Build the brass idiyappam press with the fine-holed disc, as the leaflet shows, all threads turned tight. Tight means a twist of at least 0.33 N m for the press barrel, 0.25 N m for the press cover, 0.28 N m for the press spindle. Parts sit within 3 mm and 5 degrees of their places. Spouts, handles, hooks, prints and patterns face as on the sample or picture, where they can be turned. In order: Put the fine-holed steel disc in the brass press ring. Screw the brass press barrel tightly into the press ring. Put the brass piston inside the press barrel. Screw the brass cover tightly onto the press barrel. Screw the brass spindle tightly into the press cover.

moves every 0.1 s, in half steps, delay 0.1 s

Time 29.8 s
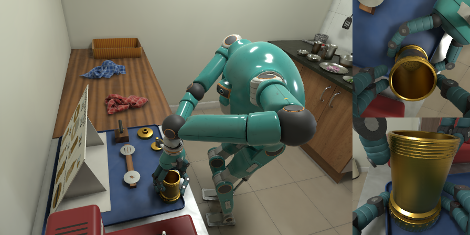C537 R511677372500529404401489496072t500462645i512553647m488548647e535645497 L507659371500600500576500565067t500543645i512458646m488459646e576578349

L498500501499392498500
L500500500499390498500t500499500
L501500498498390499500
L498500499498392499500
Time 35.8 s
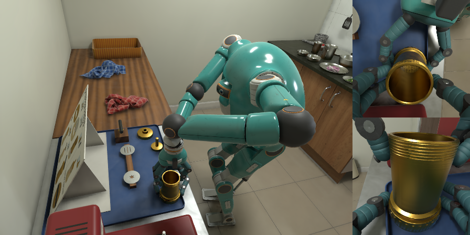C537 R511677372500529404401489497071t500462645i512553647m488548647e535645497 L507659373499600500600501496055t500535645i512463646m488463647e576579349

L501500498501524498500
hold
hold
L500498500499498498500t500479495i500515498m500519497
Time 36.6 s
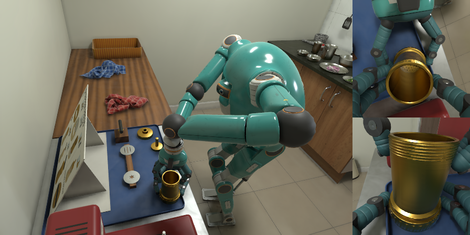C537 R511677372500529404401488497071t500462645i512553647m488548647e535645497 L507659373500600500598500479059t500537645i512461647m488461647e576579349

L500500500498416499500t500504500i500497500m500497500
L500500500498396499500i500497500m500497500
L500500500500392500500m500499500
L498500499500390500500t500503500i500499500
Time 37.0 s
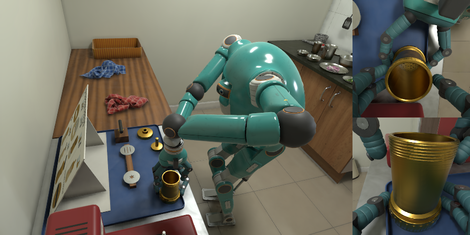C537 R511677372500529404401488497071t500462645i512553647m488548647e535645497 L507659372501600500592499539066t500540645i512458647m488458647e576579349

L498500499499392498500t500502500i500501500m500501500
L500500500499392498500
L500500500498392499500
L500500500498392499500
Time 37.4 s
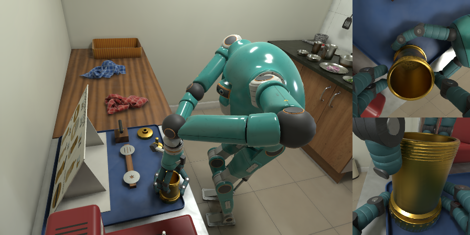C537 R511677372500529404401489497071t500462645i512553647m488548647e535645497 L507659372501600501535499594067t500542645i512458647m488458647e576579349

L500500500498392499500
L500500500498390499500
L498500501498390499500
L498502499500392500500
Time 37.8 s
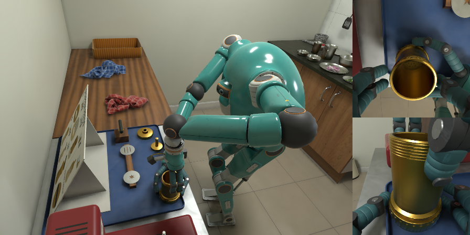C537 R511677372500529404401488497071t500462645i512553647m488548647e535645497 L507659372500600501457499590068t500543645i512458647m488458647e576580349

L500502500500392500500
L500500500499392498500
L500500500499392498500e497494503
L500500500498390499500
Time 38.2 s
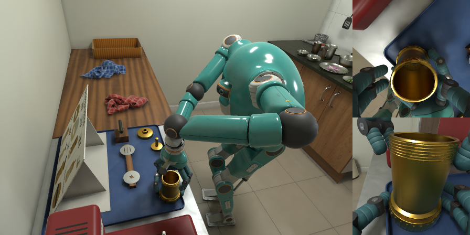C537 R511677372500529404401488497071t500462645i512553647m488548647e535645497 L507659372499600501405499532068t500543645i512458647m488458647e576579349

L500498500498390499500
L501502498499392498500
L498502499499392498500
L500500500498392499500
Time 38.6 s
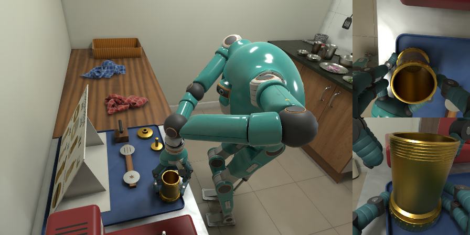C537 R511677372500529404401488497071t500462645i512553647m488548647e535645497 L507659372499600500411499454068t500543645i512458647m488458647e576579349

L500500500498392499500
L500500500498392499500
L498500501498392499500
L498500499498390499500
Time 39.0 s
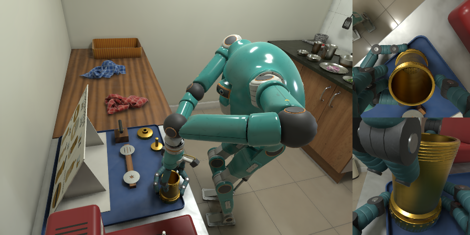C537 R511677372500529404401488497071t500462645i512553647m488548646e535645497 L507659372500600499471499404068t500543645i512458647m488458647e576579349

L498500499500390500500
L500500500500392500500
L500500500499400498500
L500500500499436498500
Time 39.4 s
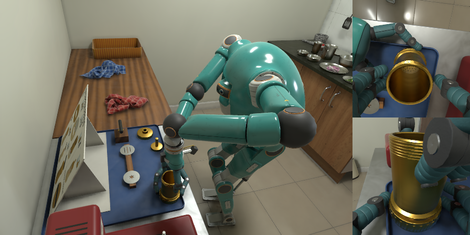C537 R511677372500529404401488497071t500462645i512553647m488548646e535645497 L507659372500600499549499413068t500543645i512458647m488458647e576580349

L500500500500476500500
hold
hold
L498502501500502500500t500495500i500505500m500505500
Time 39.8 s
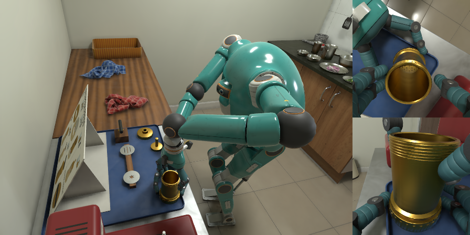C537 R511677372500529404401488497071t500462645i512553647m488548646e535645497 L507659372500600499565499424068t500543645i512458647m488458647e576580349

L496502501500504500500
L496500501500504500500t500495500i500505500m500505500
Lt500495500i500505500m500499500
L500500500t500499500i500501500m500501500
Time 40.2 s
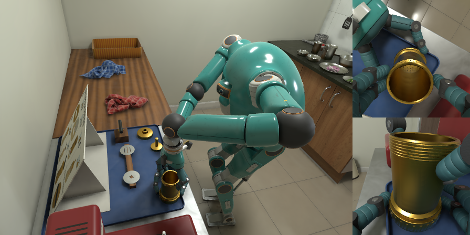C537 R511677372500529404401488497071t500462645i512553647m488548646e535645497 L507659373500600499563499422060t500539646i512462647m488461647e575580349

L500500500500508500500t500490499i500507499m500508499
L500500500500546500500t500480495i500515497m500516497
L498500499502586501500t500473492i500522495m500521495
L498500499502606501500
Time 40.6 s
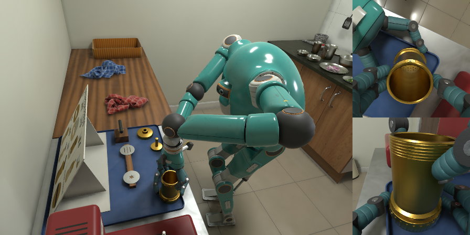C537 R511677372500529404401489497071t500462645i512553647m488548646e535645497 L507659373500600499544499410056t500536645i512463646m488462647e575580349

L498500501502612501500t500473492i500522495m500522495
L498500501502612501500
L498500501502612501500
L497500503502612501500
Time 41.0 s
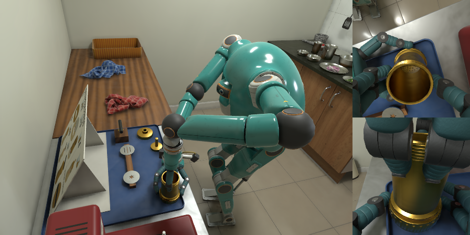C537 R511677372500529404401489497071t500462645i512553647m488548646e535645497 L506659372500600499465499406055t500536645i512463646m488463646e575580349

L499500504502612501500
L499500504502612501500
L501500504502612501500
L501500504502612499500
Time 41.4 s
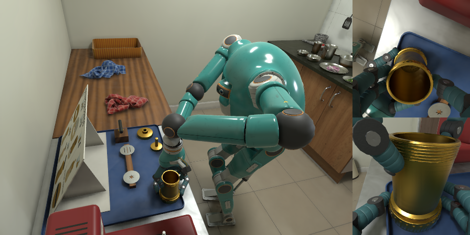C537 R511677372500529404401489497071t500462645i512553647m488548646e535645497 L506659372499600499407498462056t500536645i512464646m488463646e576581348

L501500504502612499500
L503500505502612499500
L503500503502612499500e499494502
L503500503502612499500
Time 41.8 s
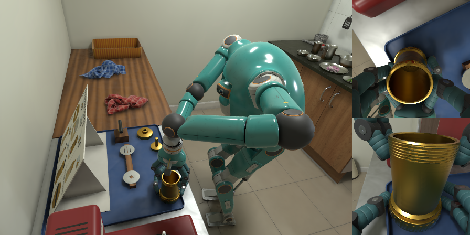C537 R511677372500529404401488497071t500462645i512553647m488548646e535645497 L506659373499600500410499543056t500536645i512464646m488463646e575580349

L503500503502610499500
L504502501502610499500
L504502501502608501500
L506502502502594501500
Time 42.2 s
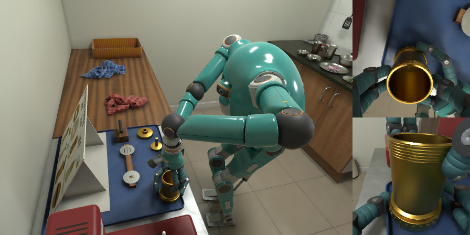C537 R511677372499529404401488497071t500462645i512553647m488548646e535645497 L506659373499600501469499595056t500536645i512463646m488463646e575580348

L506502502500576500500
L504502501501558498500
L504504501501544498500
L504504499501526498500
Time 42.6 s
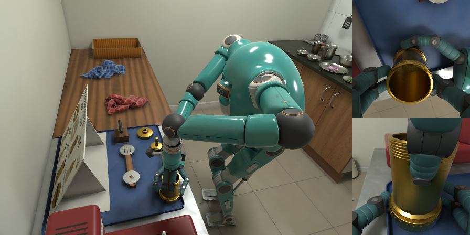C537 R511677372499529404401488497071t500462645i512553647m488548646e535645497 L506660373499600500521500598056t500536645i512463646m488463646e575581348

L504502499
hold
hold
L504502499502518499500
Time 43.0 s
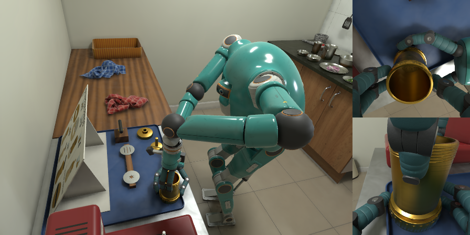C537 R511677372500529404401488497071t500462645i512553647m488548646e535645497 L506660373500600500529500596056t500536645i512463646m488463646e575581348

L504502499502536499500
L504502499501544498500
L504502499501544498500
L504502499501546498500
